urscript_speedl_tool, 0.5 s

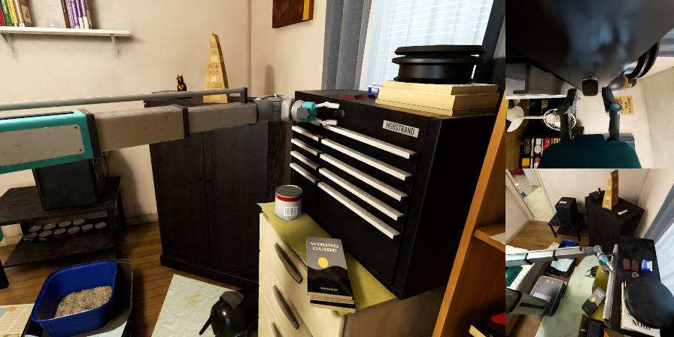R 247 149 875, 88 0 -47, 0 -100 -1, 36. Camera 583, 0 35 94, 100 0 0

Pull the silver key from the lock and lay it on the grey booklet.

speedl(in_tool([0.005, -0.001, 0.005, 0.00, 0.00, 0.00]), a=5)
rq_move(200)
